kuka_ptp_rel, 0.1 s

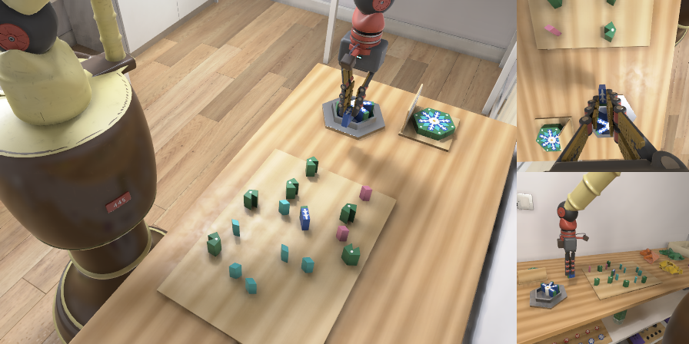R joints -53 34 24 75 -1 47 -51, 439 532 117, 0 -1 -100, -97 -24 0, 13. Torso joints 251. Camera 855 -209 773, -47 48 -74, 71 70 1

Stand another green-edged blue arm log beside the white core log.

PTP_REL {A1 -1.74, A2 2.28, A3 -1.09, A4 -2.72, A5 0.00, A6 1.53, A7 1.73}
GRIP(0.0)
